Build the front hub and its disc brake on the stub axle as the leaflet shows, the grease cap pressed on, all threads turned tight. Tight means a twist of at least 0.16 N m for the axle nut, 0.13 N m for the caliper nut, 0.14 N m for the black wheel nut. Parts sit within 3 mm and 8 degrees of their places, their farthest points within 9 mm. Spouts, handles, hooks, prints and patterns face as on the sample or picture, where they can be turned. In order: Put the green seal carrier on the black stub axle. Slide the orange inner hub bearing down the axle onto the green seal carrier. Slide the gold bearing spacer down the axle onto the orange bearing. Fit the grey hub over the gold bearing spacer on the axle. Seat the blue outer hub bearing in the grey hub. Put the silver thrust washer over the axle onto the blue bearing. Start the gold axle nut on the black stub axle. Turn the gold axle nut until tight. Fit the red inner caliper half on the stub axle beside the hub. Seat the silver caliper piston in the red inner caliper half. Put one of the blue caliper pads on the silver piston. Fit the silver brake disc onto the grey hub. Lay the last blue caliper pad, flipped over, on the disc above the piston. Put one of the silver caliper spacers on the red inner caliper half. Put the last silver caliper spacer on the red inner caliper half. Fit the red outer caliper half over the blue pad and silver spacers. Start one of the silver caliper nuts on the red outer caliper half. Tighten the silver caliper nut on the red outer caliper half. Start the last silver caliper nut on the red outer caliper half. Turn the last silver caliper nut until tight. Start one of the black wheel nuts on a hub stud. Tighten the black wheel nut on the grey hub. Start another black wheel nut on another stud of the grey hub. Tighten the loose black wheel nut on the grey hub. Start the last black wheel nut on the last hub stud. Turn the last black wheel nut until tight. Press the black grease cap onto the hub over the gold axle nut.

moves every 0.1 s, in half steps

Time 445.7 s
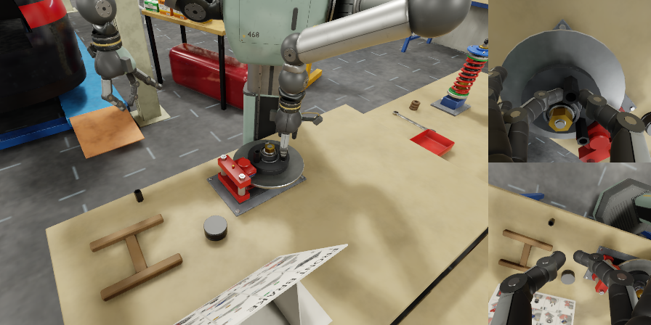C543 R417600415500600500553500585008t500486645i523602629m500512647r477602630e381520479 L527644424500600500469500405014t500518644i523422645m500487645r477420645e583536396

L500498502500610500500
L500498502500612498500e492486502
L500498502500612498500
L500498502502612500500t500489496m500517493r500501500e496484504
L500498502502610500500
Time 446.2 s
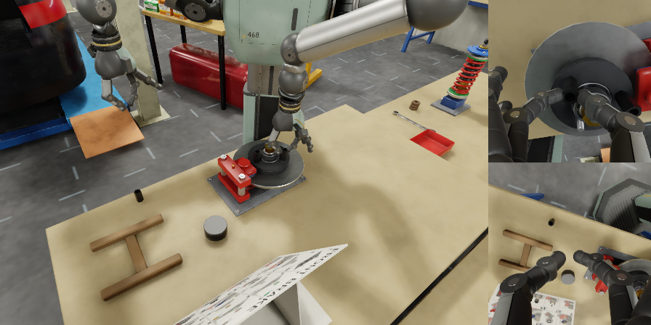C543 R417600415500600500553500585008t500486645i523602629m500512647r477602630e381520479 L527644424500600500402500478014t500517644i523422645m500486646r477421645e581532397

L500498502500610500500
L500498502500610500500m500518492r500501500
L500498502502612500500e496488504
L500498502502610500500
L500498502500604500500t500492497m500514494e492486504
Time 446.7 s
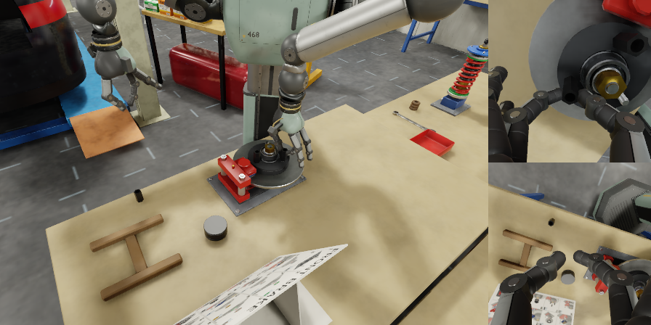C543 R417600415500600500553500585008t500486645i523602629m500512647r477602630e381520479 L527644424500600500431500573014t500517644i523422645m500486646r477422645e580529398

L500498504500578500500t500497499m500505498
L500498504500546500500t500501500m500499500
L500500502502522500500
L500498502500500500500t500501500
L502492502500454500500t500501500m500500499
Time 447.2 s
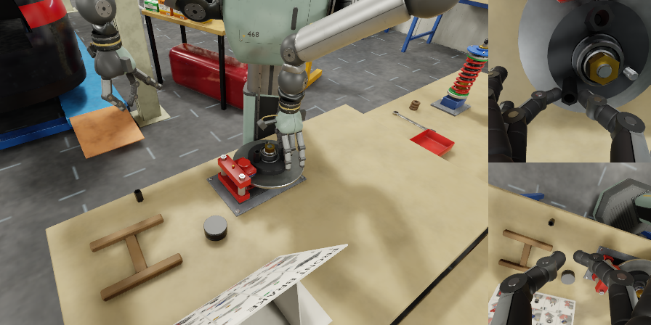C543 R417600415500600500553500585008t500486645i523602629m500512647r477602630e381520479 L526644424500600500465500594017t500518644i523422645m500483646r477422645e579528398

L502486504500412502500t500503500m500498500e512500502
L504484504498392502500t500504500m500497500e512498502
L504486502498390500500t500503500e510500500
L502490502500390500500i500497499m500498500r500497499e510508498
L502496502500390502500t500501500i500488494m500498500r500486493e510512498
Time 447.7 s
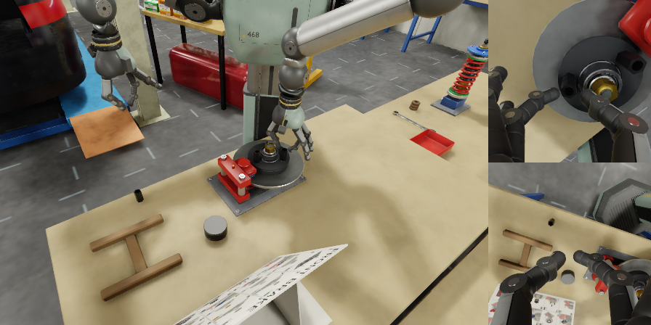C543 R417600416500600500553500585008t500486645i523602629m500512647r477602630e381520479 L526641424500600500404500527024t500522644i523421644m500480646r477422645e581528398

L502500502498390502500t500501500i500486492r500483491
L502500502498390500500i500487492r500483489
L502500502498390500500t500501500i500487491m500499500e502510496
L500498502498388502500i500490492r500494495
L500498504500390502500i500493494r500495496
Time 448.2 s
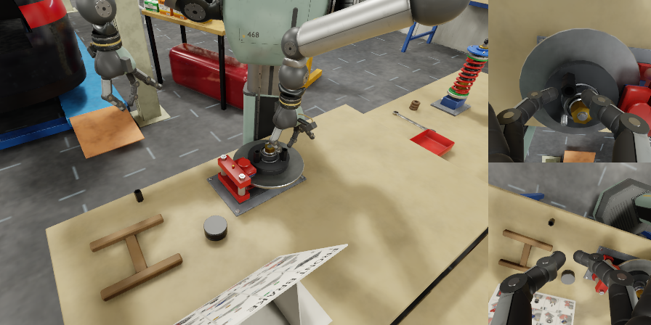C543 R417600415500600500553500585008t500486645i523602629m500512647r477602630e381520479 L526641424500600500428500431027t500523645i523400632m500478646r477401633e583531397

L502500502500390502500e506512498
L502500502498390500500i500496496
L502498502498390500500i500496496r500499499
L502498502500390502500
L502500502500392502500r500498498e504510500
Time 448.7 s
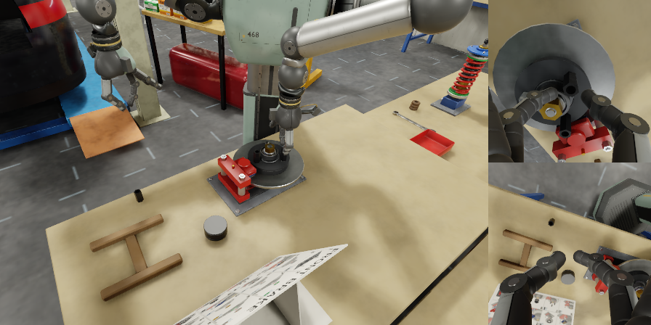C543 R417600415501600500553500585008t500486645i523602629m500512647r477602630e381520479 L526641424500600500522500403027t500523645i523401632m500478646r477399631e584535396

L502506500498392500500
L500510500498390500500
L500514502498388502500
L502512502500394502500t500499500i500496497m500501500r500498498e502520498
L504508502500422502500t500496500m500505500
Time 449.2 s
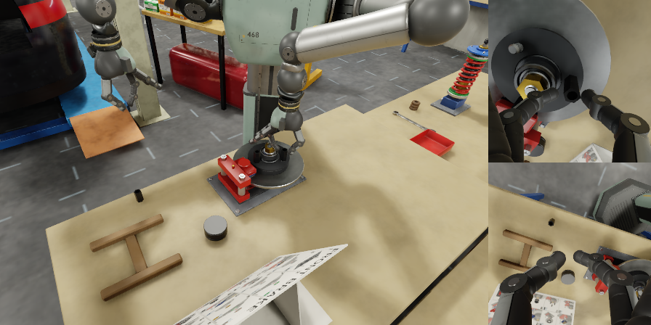C543 R417600415500600500553500585008t500486645i523602629m500512647r477602630e381520479 L526644424500600500595500468026t500523645i523401632m500480646r477399631e584540395

L502502502498454502500
L502500502500478500500t500496500m500504500
Lt500501500m500505500
Lt500499499m500502499r500498498
Lt500495498i500503502m500507497r500500499
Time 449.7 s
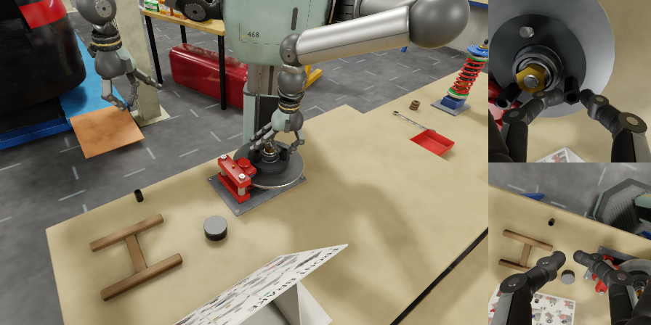C543 R417600415500600500553500585008t500486645i523602629m500512647r477602630e381520479 L526644424500600500599500489018t500521645i523398629m500485646r477400631e585541395

Lt500490496i500506505m500513494r500503502
L502498502498522500500t500488496i500506505m500515493r500505504
L504498502500566500500i500506505m500514494r500505504
L504498502500600500500t500488496i500506505m500514494r500504503e502486502
L504498502500610500500i500507505m500515494
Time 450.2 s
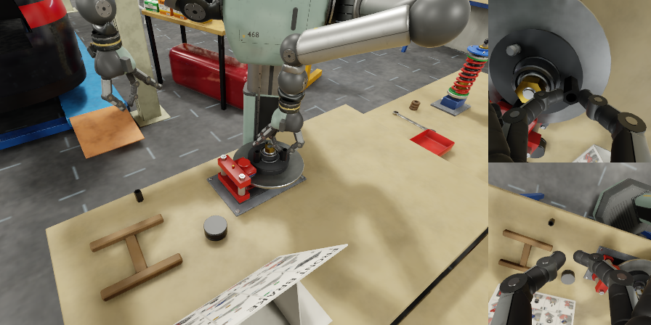C543 R417600415500600500553500585008t500486645i523602629m500512647r477602630e381520479 L526644424500600500586500448014t500518644i523405636m500487645r477408638e584539395

L502498502500612498500i500507504r500502501
L502498502500612498500i500505503r500502501e492486502
L502498502502612500500i500506503
L502498502502612500500i500507504r500504502
L502498500500612500500e494486504
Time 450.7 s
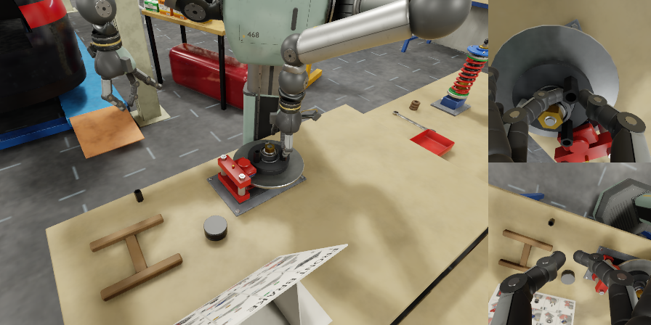C543 R417600415500600500553500585008t500486645i523602629m500512647r477602630e382520479 L527644424500600501498501400014t500518644i523416642m500487645r477412640e584536396

L502498500500612500500t500490496i500505503r500505503
L500498502500612498500r500505503
L502498502500612498500e492488502
L502498502500612500500
L500498502500614500500e498486502
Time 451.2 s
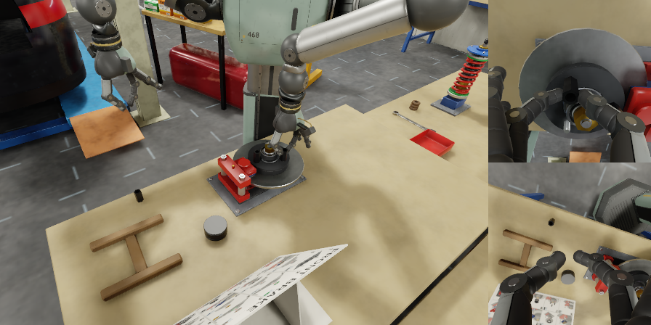C543 R417600415500600500553500585008t500486645i523602629m500512647r477602630e381520479 L527644424500600500412500452014t500518644i523420645m500486645r477418644e582533397

L500498502502612500500
L500498502502612500500e494486504
L500498502500612500500
L500498502500612500500
L500498502500614498500e494486502
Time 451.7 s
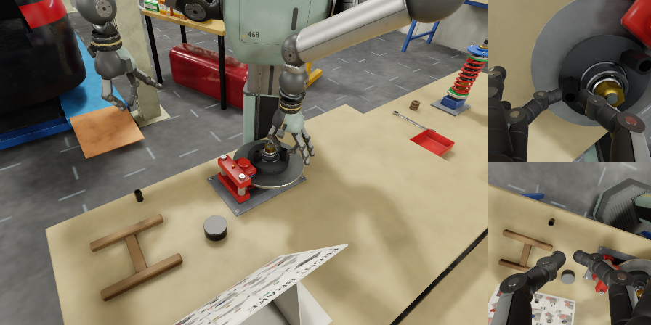C543 R417600415500600500553500585008t500486645i523602629m500512647r477602630e381520479 L527644424500600500414500552014t500518644i523420645m500486645r477419644e580529398

L500500502502614498500
L500498504502598500500t500495498m500509496e494488504
L502498504500564500500t500499500m500501500
L502500502500534500500t500501500m500499500
L502498502500514500500t500501500
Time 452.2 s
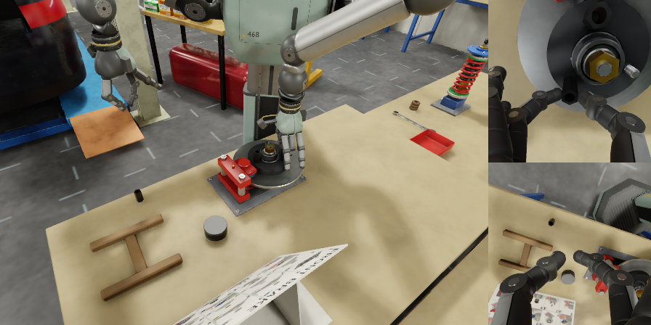C543 R417600415500600500553500585008t500486645i523602629m500512647r477602630e381520479 L526644424500600500472500596016t500518644i523420645m500484646r477419644e578527398

L502496502500482500500t500501500
L502490502500434502500t500502500m500500499
L504486502500400502500t500503500m500498500e514500502
L504484504498390502500m500498500
L502486504498388500500t500501500
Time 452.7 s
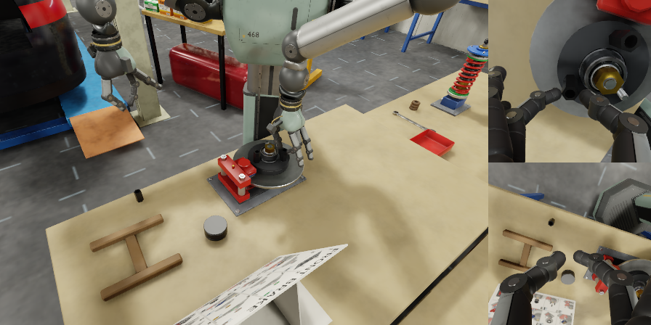C543 R417600415500600500553500585008t500486645i523602629m500512647r477602630e381520479 L526642424499600500421500562021t500521644i523420645m500482646r477419644e580526398

L502494502500388500500t500501500i500490494m500497500r500490494
L500498502500388502500t500501500i500484490r500488493e508510498
L502500502498388502500t500502501i500483489m500497501r500488492
L502498502498390500500i500487491r500491493
L502498502498388500500i500492493
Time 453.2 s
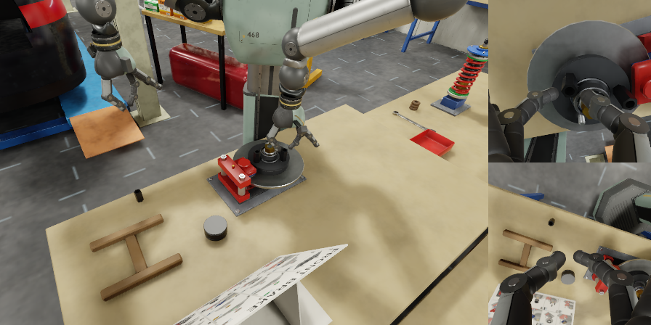C543 R417600415500600500553500585008t500486645i523602629m500512647r477602630e382520479 L526641424500600500407500463026t500523645i523403634m500479647r477407637e582530398

L502500502498388502500i500495496r500494495e508510496
L502500502498388502500i500497497
L502498502500386502500
L500498502500386502500e506512498
L500500502500388500500i500496496r500496497
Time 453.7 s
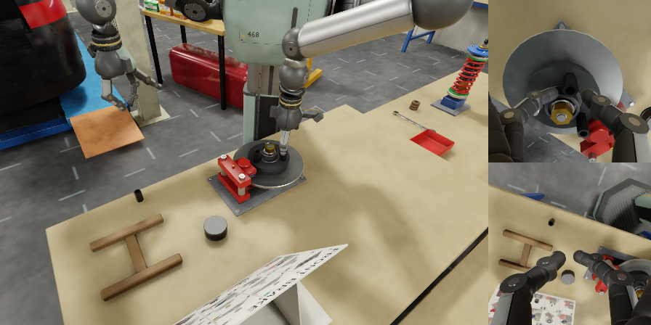C543 R417600415500600500553500585008t500486645i523602629m500512647r477602630e381520479 L526641424499600500486500401027t500523645i523400632m500478647r477405636e584533397

L502500502498388500500
L502502502498388502500i500497497r500496497e504512498
L502506502498388502500r500496496
L502512500500388502500r500496496
L502514500500390502500i500497498
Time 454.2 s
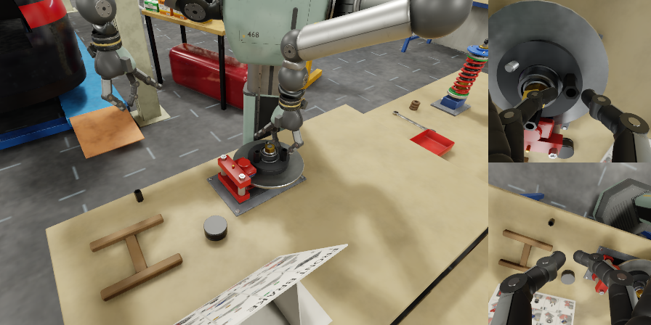C543 R417600416500600500553500585008t500486645i523602629m500512647r477602630e381520479 L526643424500600500579500439027t500523645i523401632m500478647r477402633e584537396

L502512502500404500500t500497500i500497497m500504500r500495496e500518496
L500504502500434500500t500495500m500505500e498506498
L500500502498464500500t500495500m500505500
L502500502498486500500t500495500m500505500
Lt500498499m500502499
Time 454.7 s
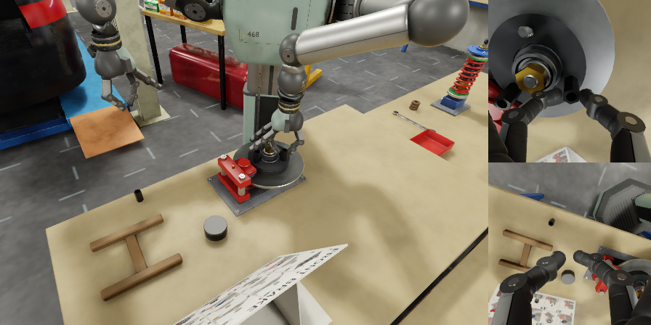C543 R417600415500600500553500585008t500486645i523602629m500512647r477602630e381520479 L526645424500600500599500489018t500520645i523398629m500484647r477399630e584540395

Lt500495498i500502502m500507497r500501500
L502498502t500491496i500505505m500513494r500503503
L502498502500522500500t500488495i500506505m500517492r500506505
L504498502500564500500i500506505m500516493r500506505
L504498502502596500500t500488495i500506505m500516493r500507505e504488502
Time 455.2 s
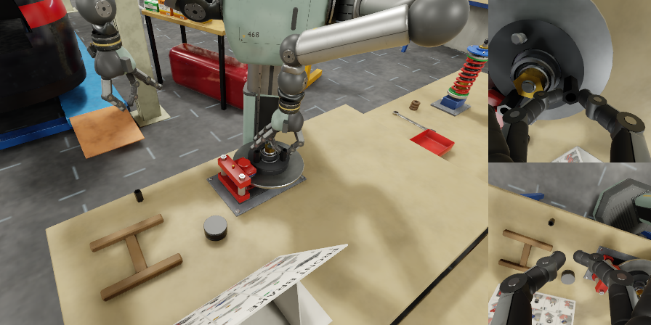C543 R417600415500600500553500585008t500486645i523602629m500512647r477602630e381520479 L526645424500600500594500467014t500518644i523403634m500486645r477404635e584540395

L504498502502608500500t500488496i500507505
L504498502500610500500i500507505r500504503
L504498502500612498500e492484502
L504498502500610498500i500505503m500517493
L504498502500610500500
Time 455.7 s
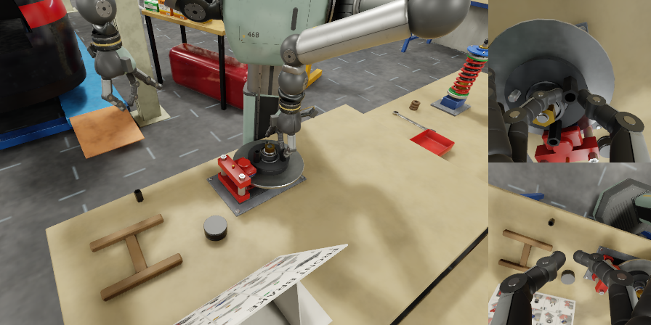C543 R417600416500600500553500585008t500486645i523602629m500512647r477602630e381520479 L527645424500600500521500402013t500517644i523412640m500486646r477411640e583536396

L504498502500610500500e500488502
L504498502500610498500i500503502
L504498500500610498500
L502498500502610498500e496486502
L502498500502610500500
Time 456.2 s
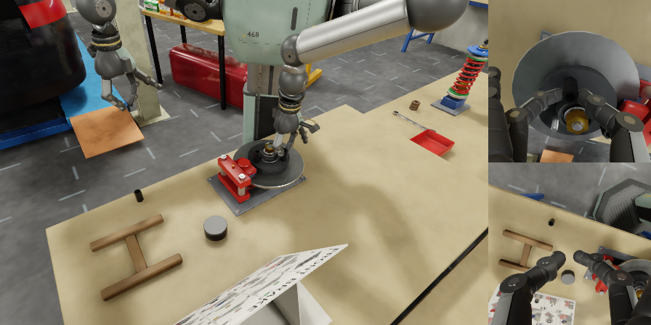C543 R417600416500600500553500585008t500486645i523602629m500512647r477602630e381520479 L527645424500600500427500432014t500517644i523416643m500486646r477411640e582533397

L504498500500610500500i500499499r500501500e496484504
L504498500500610500500
L502498502500610500500i500500499
L502498500500610500500i500502501r500504502e494488504
L502498500500612498500i500504502r500506503
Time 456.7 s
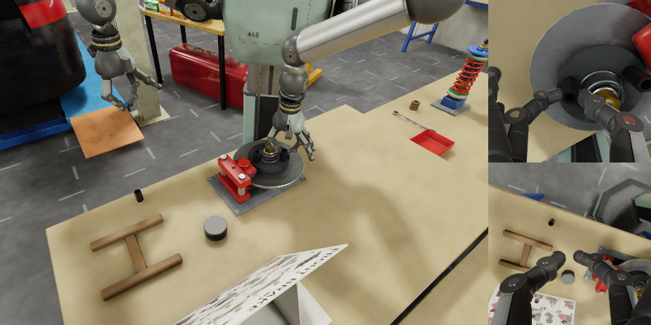C543 R417600415500600500553500585008t500486645i523602629m500512647r477602630e382520479 L527645424499600500404500527013t500517644i523416642m500486646r477413641e580530397

L502498502500612498500i500505502r500506503e490484504
L502498502502608500500i500503501r500505502
L502498502502594500500t500494498i500500501m500510497r500501501
L502498502500564500500t500499500i500497499m500501500r500497499e494490502
L502498502500536500500t500501500m500499500
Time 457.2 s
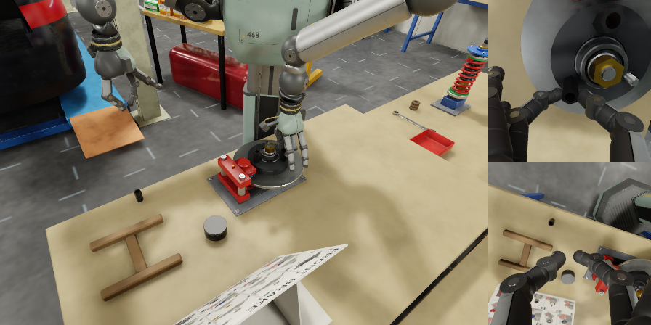C543 R417600415500600500553500585008t500486645i523602629m500512647r477602630e382520479 L527645423500600500460500592015t500518645i523419644m500485646r477418643e578526398

L502500502500516500500
L502498502500484500500t500501499m500500499
L502490502500436500500m500499500
L502484502500402502500t500504500m500496500e514502502
L504484502498390502500t500505500e512498502
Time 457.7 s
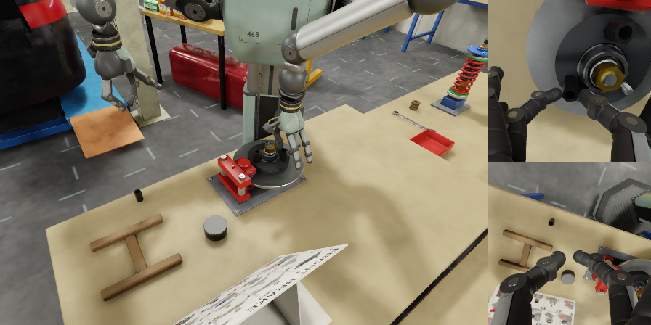C543 R417600415500600500553500585008t500486645i523602629m500512647r477602630e381520479 L527643423500600500431499572020t500520644i523418644m500483646r477416642e580526398

L502488504498390500500t500504500e510502498
L500492502498390500500t500501500i500490494m500498500r500491494e504506498
L502498502498390500500i500487492m500498500r500489493e506510496
L502500502500390502500i500484489r500486490
L502500502500388502500r500490492
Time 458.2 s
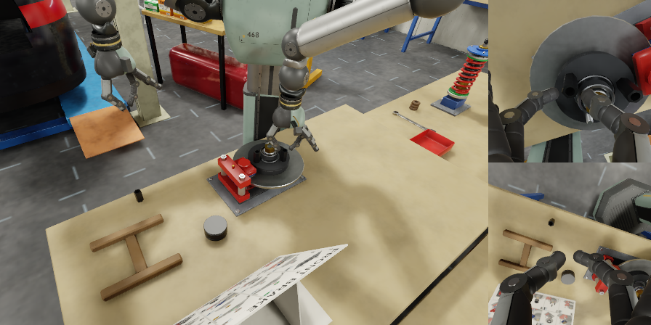C543 R417600416501600500553500585008t500486645i523602629m500512647r477602630e381520479 L527641424500600500402500479026t500523645i523406636m500479646r477405636e582528398

L502498502498388502500i500493494r500493494e504510498
L502498502498392500500i500496496
L500498502498392500500t500501500r500497498
L500500502500390502500i500498498e504512498
L502500502500388502500
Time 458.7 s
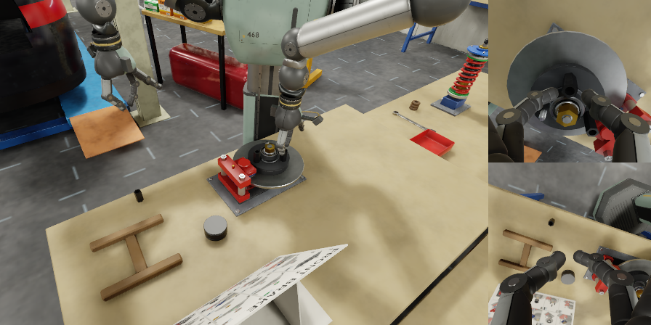C543 R417600416500600500553500585008t500486645i523602629m500512647r477602630e381520479 L526641424500600500469500405027t500524645i523398630m500479646r477397629e583531397

L502498502498390502500
L502498502498390500500r500499499
L502502502500390500500e502512498
L502508502500390502500
L502512502498390502500
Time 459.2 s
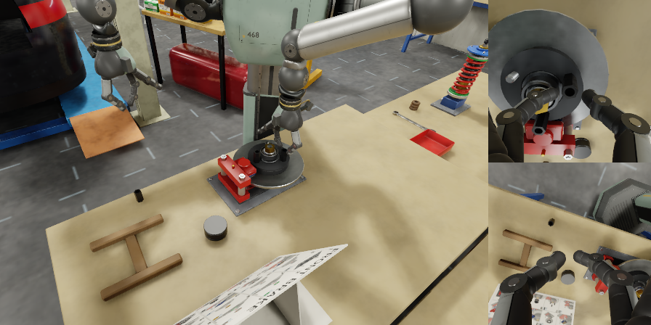C543 R417600416501600500553500585008t500486645i523602629m500512647r477602630e381520479 L526642424500600500566500425028t500524645i523398629m500479646r477399630e584535396

L502514500498390502500e500520496
L502512502500406500500t500498500m500502500
L502504502500436500500t500496500m500504500
L500500502500466500500
L502500502500486500500t500496500m500504500
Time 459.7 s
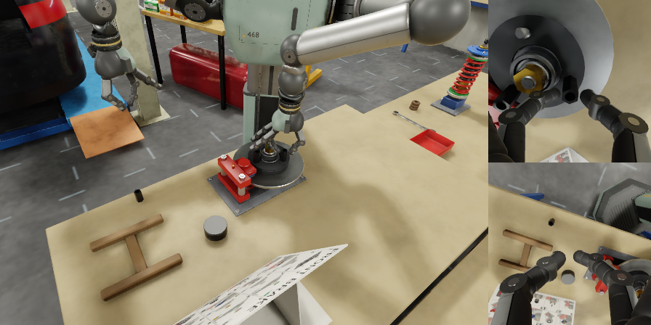C543 R417600415500600500553500585008t500486645i523602629m500512647r477602630e381520479 L526645424500600500599500487022t500521645i523398629m500482646r477399630e584539395

L502500502t500496500m500504500
Lt500496500m500504500
L502498502t500496500
L502498502498522502500t500497499i500501501m500506498r500499499
L502498502500566500500t500492497i500504504m500513495r500502502
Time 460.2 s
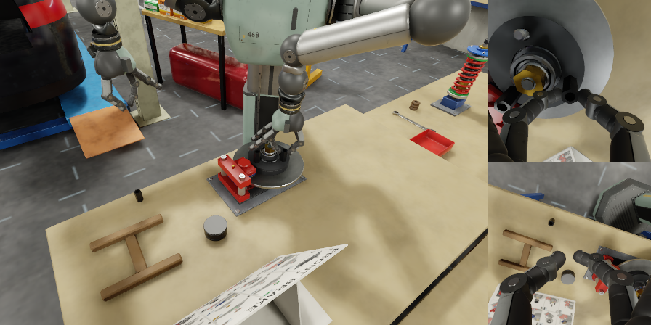C543 R417600415500600500553500585008t500486645i523602629m500512647r477602630e381520479 L526645424500600500597500476016t500518645i523398630m500485646r477399631e584539395

L502500504500600500500t500488495i500506505m500519492r500506505e496488502
L504500502500610500500i500506505m500518492r500508506
L504498502500612498500t500488495i500506505m500518492r500508506
L504498502500612498500i500507505r500507505e494486502
L504498502502610498500r500507504
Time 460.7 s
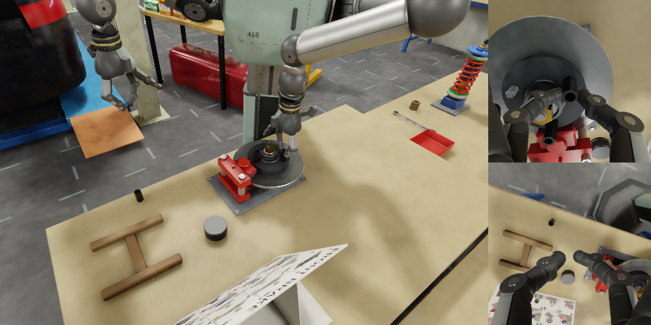C543 R417600415500600500553500585008t500486645i523602629m500512647r477602630e381520479 L526645424500600500530500404014t500517644i523408638m500486646r477409639e583536396

L504498502502610498500i500506504r500506504
L504498502500612500500i500507504r500505503e494486504
L504498500500614500500i500507504r500505503
L504498500500612500500
L504498500500612500500i500505502e494486504
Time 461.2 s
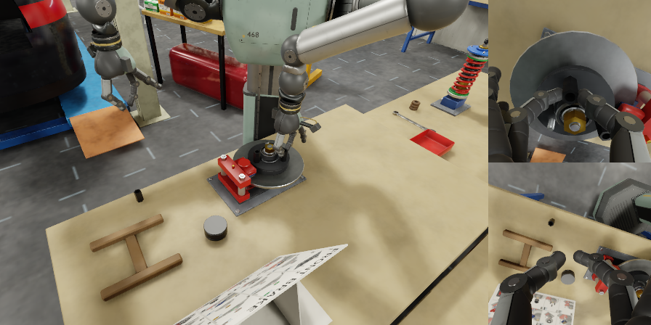C543 R417600416500600500553500585008t500486645i523602629m500512647r477602630e382520479 L527645424499600500432500426013t500517644i523416643m500486646r477417643e582533397

L504498500500612498500
L502498500500612498500i500504502r500501500
L502498500500612500500e496488504
L504498500502612500500i500503501r500501500
L502498500502612500500r500503501
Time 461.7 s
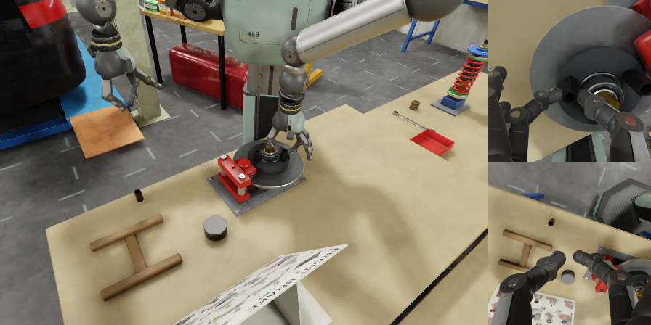C543 R417600416500600500553500585008t500486645i523602629m500512647r477602630e381520479 L527645424500600500402500522013t500517644i523422645m500486646r477419644e580529398

L502498500500614500500e490484506
L502498500500612500500
L502498502500610498500
L502498502500598498500t500493498m500510496
L502498502500566500500t500499500m500501500
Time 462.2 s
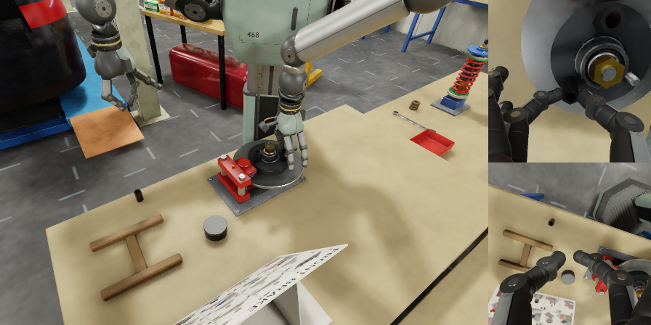C543 R417600415500600500553500585008t500486645i523602629m500512647r477602630e382520479 L527645424500600500463500593014t500518644i523423645m500486646r477421644e577526399

L502498502502536500500t500501500m500499500e498492502
hold
L502498502500482500500t500501499m500500499
L502492502498434502500t500501500m500499500
L502486502498400502500t500505500i500498499m500496500r500498499
